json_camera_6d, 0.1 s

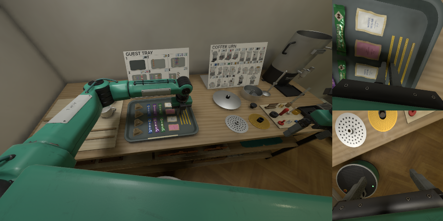R 533 94 427, 0 64 77, 100 7 -6, 110. L 84 15 690, 0 64 77, 99 -10 9, 10. Base. Camera 562, 0 -64 -77
{"right": {"position": [0.533, 0.094, 0.427], "rotation": [0.095, -0.765, 0.637, 0.995, 0.073, -0.061], "gripper": 0.110}, "left": {"position": [0.084, 0.015, 0.690], "rotation": [-0.137, -0.763, 0.632, 0.991, -0.104, 0.090], "gripper": 0.010}, "base": [0.000, 0.000, 0.000]}

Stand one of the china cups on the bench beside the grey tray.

{"right": {"position": [0.533, 0.094, 0.427], "rotation": [0.095, -0.765, 0.637, 0.995, 0.072, -0.062], "gripper": 0.110}, "left": {"position": [0.083, 0.006, 0.679], "rotation": [-0.137, -0.764, 0.631, 0.991, -0.105, 0.088], "gripper": 0.010}, "base": [0.000, 0.000, 0.000]}
